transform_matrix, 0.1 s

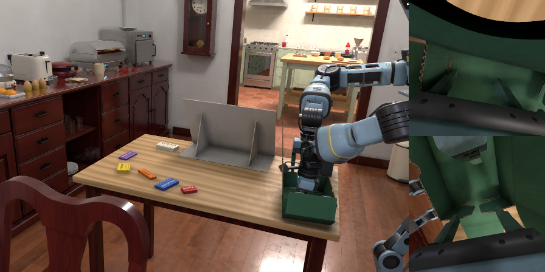R 475 -78 86, -2 1 -100, 98 -18 -2, 81. L 529 75 16, 13 -2 -99, -17 -99 0, 85. Base. Camera 846 1183 619, 1 -95 -32, -100 -3 5
right matrix: 0.182 0.983 -0.017 0.475 0.983 -0.182 0.012 -0.078 0.009 -0.019 -1.000 0.086; gripper: 0.081
left matrix: 0.977 -0.166 0.134 0.529 -0.164 -0.986 -0.022 0.075 0.136 0.000 -0.991 0.016; gripper: 0.085
base: 0.000 0.000 0.000

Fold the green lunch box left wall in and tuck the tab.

right matrix: 0.182 0.983 -0.013 0.476 0.983 -0.182 0.006 -0.078 0.004 -0.014 -1.000 0.080
left matrix: 0.977 -0.164 0.134 0.529 -0.164 -0.986 -0.014 0.078 0.134 -0.009 -0.991 0.010
